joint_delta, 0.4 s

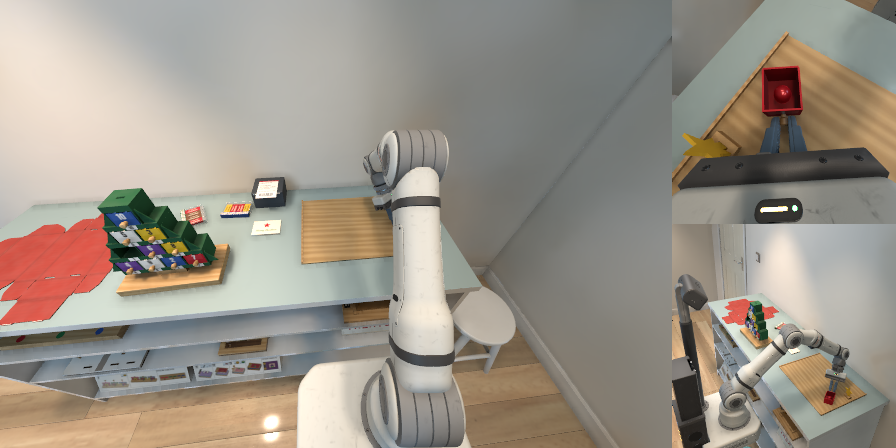R joints 5 42 84 -23 81 144, 578 -134 23, -44 -35 -83, -64 77 1, 11. Torso joints 408. Base. Camera 6 142 584, 72 -7 -69, -9 -100 0

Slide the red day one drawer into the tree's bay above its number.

R472447531494513479489 B500500500
